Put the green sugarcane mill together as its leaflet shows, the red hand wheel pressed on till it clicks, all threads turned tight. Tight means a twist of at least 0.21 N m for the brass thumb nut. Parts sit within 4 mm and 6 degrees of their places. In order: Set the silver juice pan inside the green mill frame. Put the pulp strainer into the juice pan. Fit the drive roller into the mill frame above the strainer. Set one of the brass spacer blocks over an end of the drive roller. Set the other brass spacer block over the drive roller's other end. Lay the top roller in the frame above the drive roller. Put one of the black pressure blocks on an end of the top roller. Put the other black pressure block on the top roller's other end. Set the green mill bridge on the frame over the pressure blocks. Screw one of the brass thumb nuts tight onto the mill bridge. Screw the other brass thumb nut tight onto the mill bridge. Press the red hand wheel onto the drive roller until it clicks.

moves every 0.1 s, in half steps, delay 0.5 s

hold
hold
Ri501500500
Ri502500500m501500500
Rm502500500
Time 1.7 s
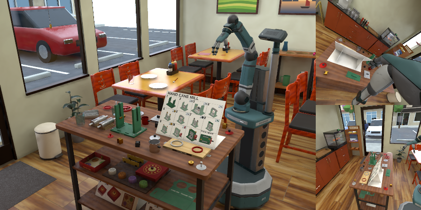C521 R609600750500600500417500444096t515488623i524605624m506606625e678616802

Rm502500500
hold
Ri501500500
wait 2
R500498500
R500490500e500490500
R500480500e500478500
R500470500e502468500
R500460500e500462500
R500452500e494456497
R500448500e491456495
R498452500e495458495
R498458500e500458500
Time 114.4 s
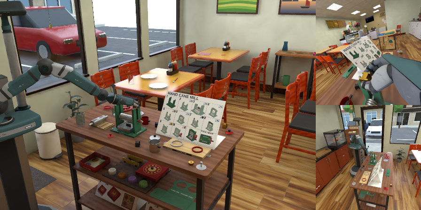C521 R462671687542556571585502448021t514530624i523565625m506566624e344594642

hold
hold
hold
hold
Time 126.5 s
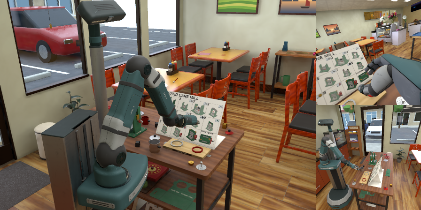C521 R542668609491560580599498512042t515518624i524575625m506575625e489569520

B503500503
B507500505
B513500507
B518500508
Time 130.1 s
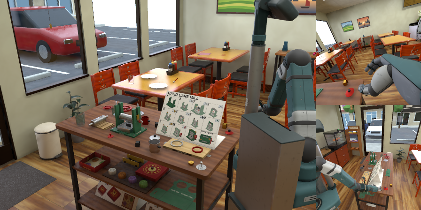C521 R644668643448560561575498566042t515518624i524575625m506575625e651569540

B548501521
B544501520
B539501517
R502500500 B535501515
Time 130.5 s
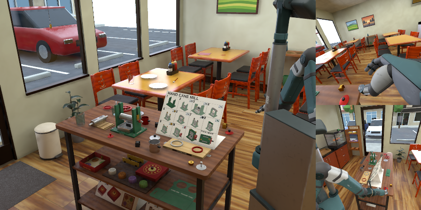C521 R655668652443560557569498572042t515518624i524575625m506575625e671569550

B530501512
B526500510
B520500507
B516500507
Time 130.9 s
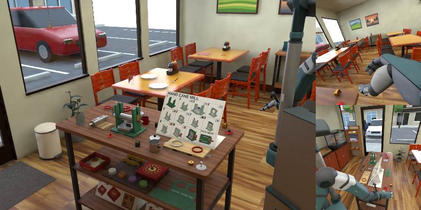C521 R664668660439560553565498576042t515518624i524575625m506575625e685569559

B510500506
B505500503
hold
hold
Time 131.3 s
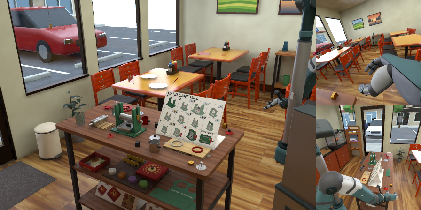C521 R669668665438560551562498578042t515518624i524575625m506575625e694569564

hold
hold
R489508507500498500500 B500500500
R474520517500496500500
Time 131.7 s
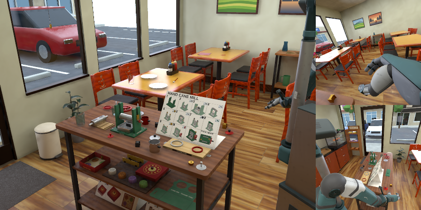C521 R671668667437560550561498579042t515518624i524575625m506575625e696569566

R454536530500492500500
R440550538500490500500
R432556543500490500500
R429556545500490500500
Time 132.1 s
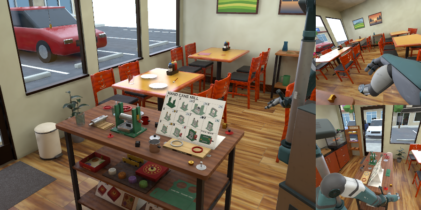C521 R671668667437560550561498579042t515518624i524575625m506575625e695569566

R427556545500490502500
R430556543500490502500
R429556545500490500500
R429556545500490500500
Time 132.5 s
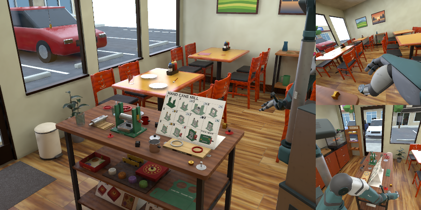C521 R661677673434560546556498583042t515518624i524575625m506575625e690578577

R432554543500492500500
R436550540500492502500
R451538532
R467526522502496500500
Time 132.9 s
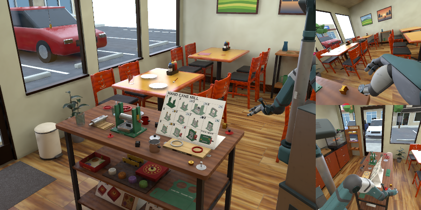C521 R645689683431560541550499587042t515518624i524575625m506575625e682591588

R482514512502498500500
R493506505
hold
hold
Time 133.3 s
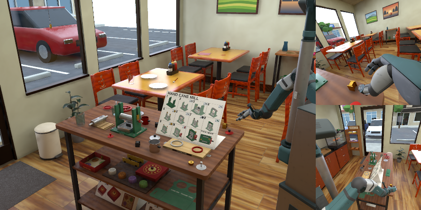C521 R631700692429560536545500589042t515518624i524575625m506575625e676604594

R487508508
R471518518500498502500
R460528527
R455532532500496502500
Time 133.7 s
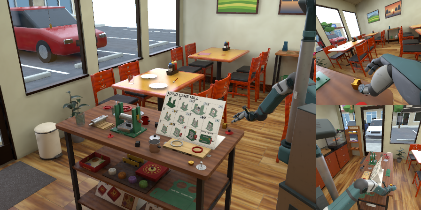C521 R627703694428560535544499590042t515518624i524575625m506575625e675607595

R460536529
R469538522500498502500
R482534514
R493528505
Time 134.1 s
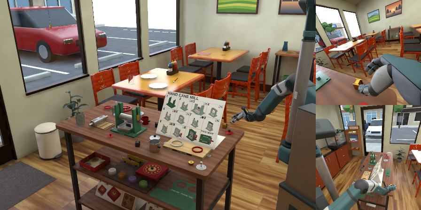C521 R623706697427559535543500590042t515518624i524575625m506575625e672613597

R500518500
hold
hold
Rt500506500i500494500m500495500
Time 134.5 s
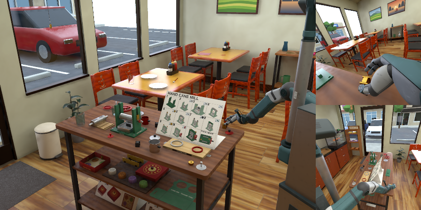C521 R615713702426558533541501591042t515518624i524575625m506575625e669625599

Rt500512500i500488500m500489500
R500500500i500488500
Rt500510500i500495500m500490500
Rt500498500m500501500
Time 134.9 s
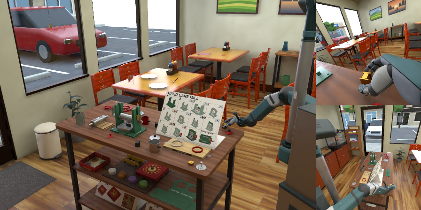C521 R615717702426558533541501591042t515518624i524575625m506575625e669628600

Rt500507498i499496499m500498499
Rt501516495i498491497m500494497
Rt502522493i498488496m500490496
hold
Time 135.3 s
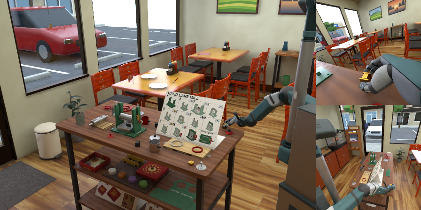C521 R615717703426558533541501591024t515527624i524566626m506566625e669628600

Rt502521493i498488496m499489496
hold
hold
R500484500
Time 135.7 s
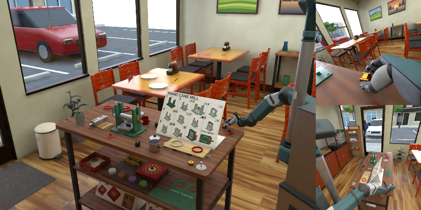C521 R615717703426558533541501591022t515528624i524565625m506565625e669628600

R504468499
R515448494500502500500
R532442486500504500500
R560450476500506500500
R583466467500510500500
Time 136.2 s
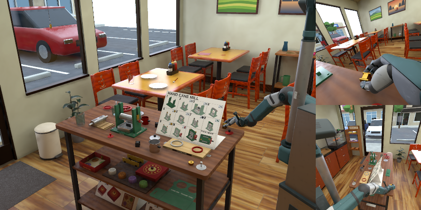C521 R615716703426558533541501591021t515528624i523564625m506565625e669627600

R596474460500512500500
R598476459500512500500
R601476457500514500500
R603476457500514500500
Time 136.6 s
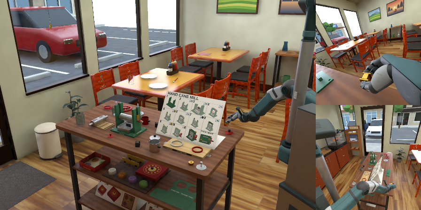C521 R622705700427558535543501590021t515528624i523564625m506565625e672614597

R602476459500514500500
R602476459498516500500
R602476459498516500500
R603476457500516500500
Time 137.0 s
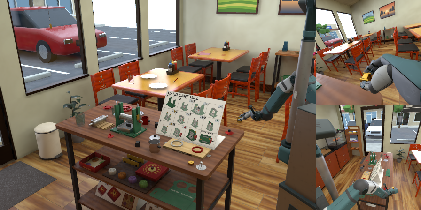C521 R643700692430558542551501586021t515528624i523564625m506565625e681601594

R605476458500518500500
R604476460500518500500
R604476460500518500500
R604476460500520500500
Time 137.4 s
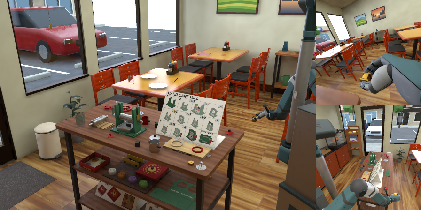C521 R664695683435558549561501580021t515528624i523564625m506565625e690591590

R605476458500520500500
R605474458500520500500
R604476460500522500500
R604476460500522500500
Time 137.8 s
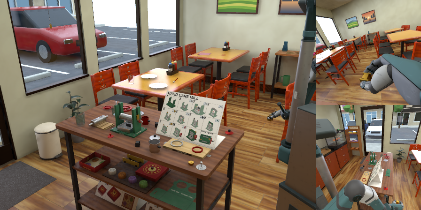C521 R686690674442558557570501571021t515528624i523564625m506565625e699583584

R602476459500522500500
R602476459500522500500
R602476459500522500500
R604476460498522500500
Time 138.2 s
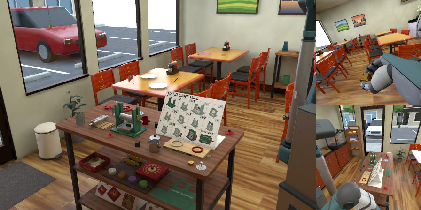C521 R708685666451558565580501560021t515528624i523564625m506565625e708576577

R604476460498522500500
R602476459500524500500
R602476459500524500500
R602476459500524498500
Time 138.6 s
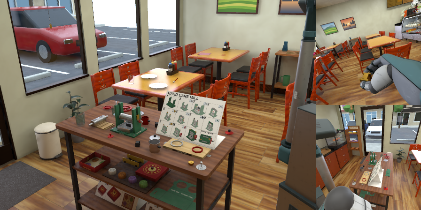C521 R729680657462558572589501546021t515528624i523564625m506565625e715572569

R602478459500522498500
R598478461500522500500
R583480467500518500500
R564484474500514500500
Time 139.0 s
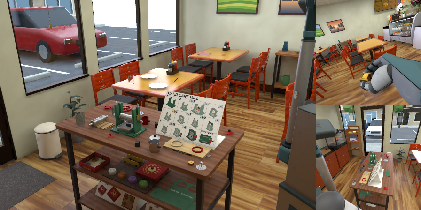C521 R749675649474558577595502531021t515528624i523564625m506565625e720568561

R538490485500508500500
R521496491
hold
R504500499500500500500i499489497
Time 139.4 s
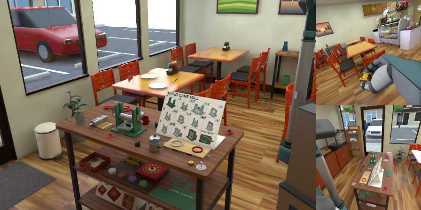C521 R769671642486558580599501517021t515528624i523564625m506565625e724566556

hold
hold
hold
B498500499
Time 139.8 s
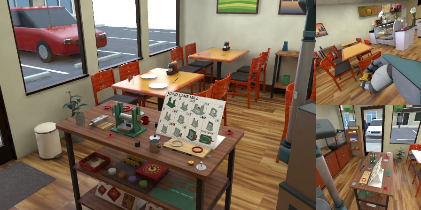C521 R774669640489558580599501513021t515528624i523564625m506565625e725566554

B493500497
R498498498 B488500495
B483500493
B479500491
B474500488
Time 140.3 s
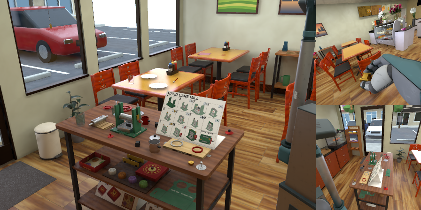C521 R774670640489558580599501513021t515528624i524564625m506565625e725566554

B469500486
B465501484
B461501483
B456501482
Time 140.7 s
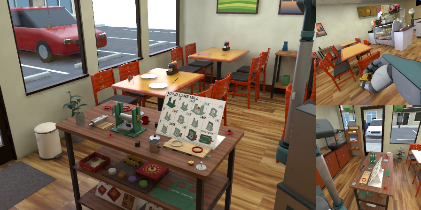C521 R771669636490558581599501511021t515528624i524564625m506565625e720566550

B452501481
R498498498 B449501478
B445501477
R502500498500500500500 B441501475
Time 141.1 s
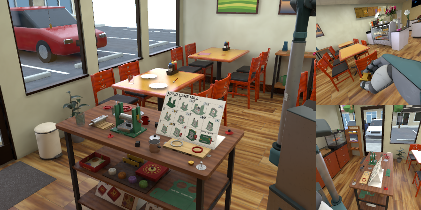C521 R764669626494558581600501507021t515528624i524564625m506565625e708566542

B438501473
B436502472
B433502470
B431502471
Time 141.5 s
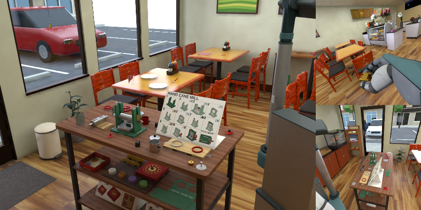C521 R753670612499558581600501501021t515528624i524564625m506565625e691566531

B429502470
B427502469
B425502468
B424502468
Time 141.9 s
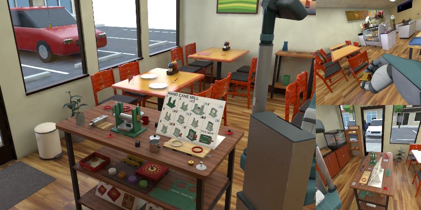C521 R737670594506558581600501492021t515528624i524564625m506565625e668566519

B424503467
B424503466
B423503468
B423502469
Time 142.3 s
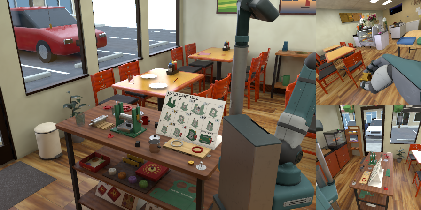C521 R716670576513558580599501483021t515528624i524564625m506565625e640566507

B423502468
B424503467
B425503467
B427502470
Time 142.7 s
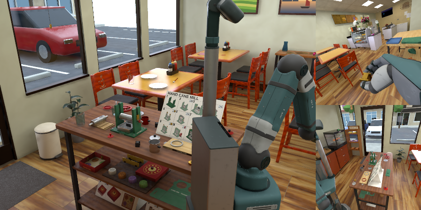C521 R693670558521558578596501473021t515528624i524564625m506565625e611566498

B428502471
B431502470
B433502471
B436502473
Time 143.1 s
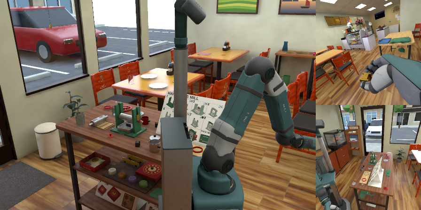C521 R668670543529558576593501464021t515528624i524564625m506565625e580566491

B438502474
B441502475
B444501477
B448501479
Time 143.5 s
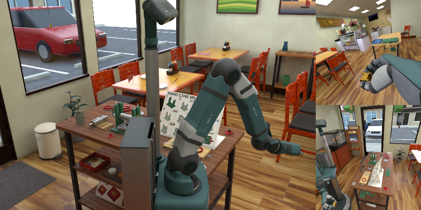C521 R643669532535558573590501456021t515528624i524564625m506565625e552566488

B452501480
B456501481
B460501483
R500500502 B464501484
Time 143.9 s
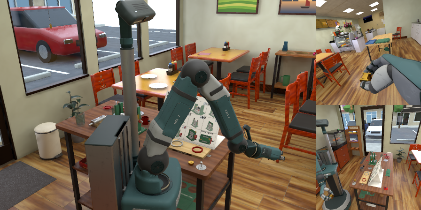C521 R621669524541558570586501449021t515528624i524564625m506565625e527566487

B469501487
B473501490
B478501492
B483501494
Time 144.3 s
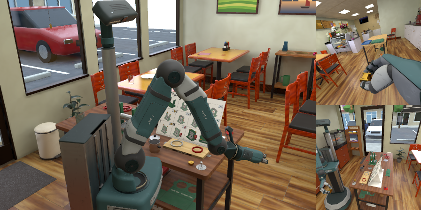C521 R604670519545558568583501444021t515528624i524564625m506565625e509566488

B488500495
B492500496
hold
B497500497
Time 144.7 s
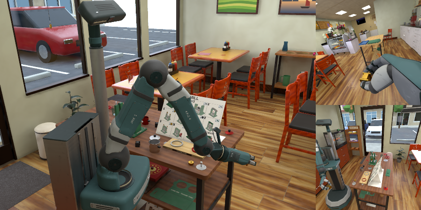C521 R593670517548558566581501441021t515528624i524564625m506565625e498566489

B494500495
B488501493
B483501492
B478501493
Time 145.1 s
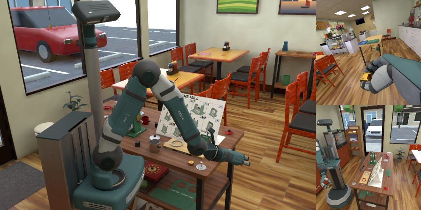C521 R589670517548558565580501440021t515528624i524564625m506565625e494566490

B473500492
B469501490
B465501487
B460501486
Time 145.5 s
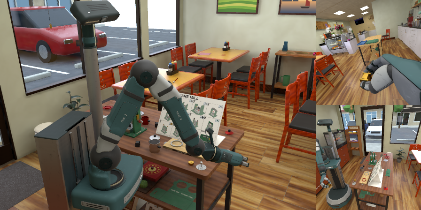C521 R586670515549558564579501438021t515528624i524564625m506565625e490566490

B455501485
B452501482
B449501480
R500498498 B445501479
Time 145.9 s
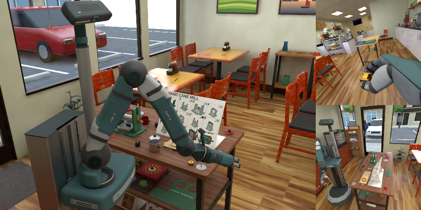C521 R576670513552558562576501436021t515528624i524564625m506565625e478566491

B441501477
B438501475
B435501473
R500500498 B433501472
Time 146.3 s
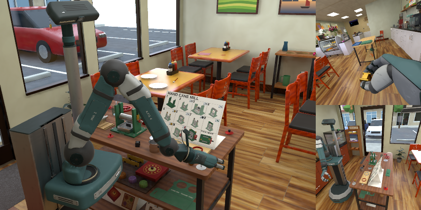C521 R558670511555558560573501431021t515528624i524564625m506565625e459566495

B431501471
B429502469
B427502467
B425502468
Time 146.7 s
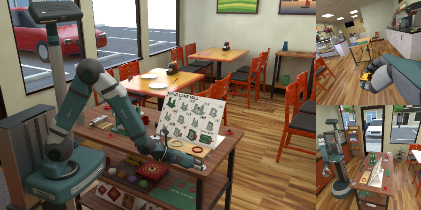C521 R536669510560558555567501426021t515528624i524564625m506565625e434566502

B424502468
B424502466
B424502466
B423502466
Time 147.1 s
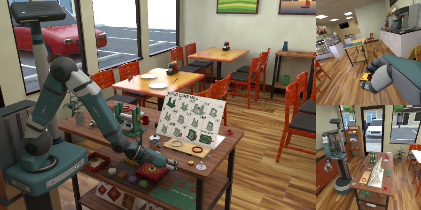C521 R509670510564558549560501420021t515528624i524564625m506565625e407566512

B423502466
B424502466
B425502467
B426502467
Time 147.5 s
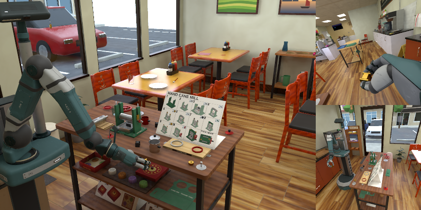C521 R481669514569558543552501415021t515528624i524564625m506565625e379566525

B427502468
B429502469
B431502470
B433502471
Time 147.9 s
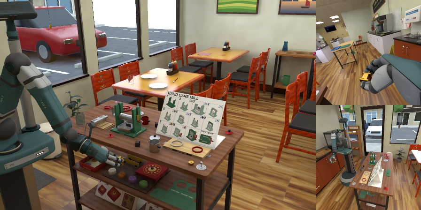C521 R452669520573558536544501410021t515528624i524564625m506565625e352566542

B436502472
B439502474
B442502476
B446502477
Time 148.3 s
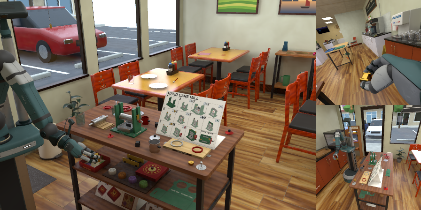C521 R426669528576558529535501406021t515528624i524564625m506565625e329566559

B449501479
B453501481
B457501482
R500500500 B461501483
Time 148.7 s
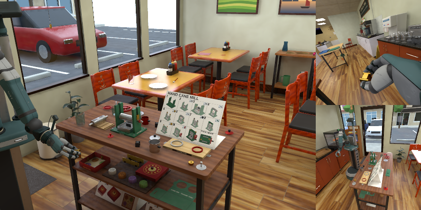C521 R404669538578558523527501404021t515528624i524564625m506565625e310566576

B465501486
B470501487
B475501490
B480501493
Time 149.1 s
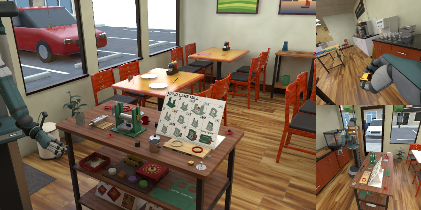C521 R387669546579558517521501402021t515528624i524564625m506565625e296566590

B484501494
B489501496
B494501497
B498501500
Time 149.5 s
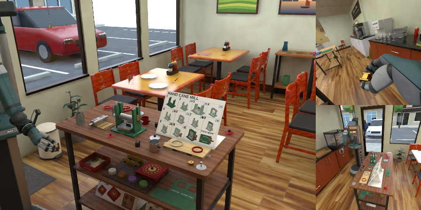C521 R376669553580558514516501401021t515528624i524564625m506565625e288566599

B500501503
B500501510
B500501518
B500501526
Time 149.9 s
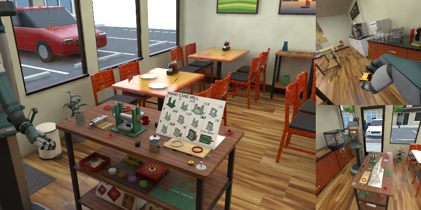C521 R372669556580558513515501401021t515528624i524564625m506565625e285566603

R500498502 B500501533
B500501539
R500500502 B500500546
B500500552
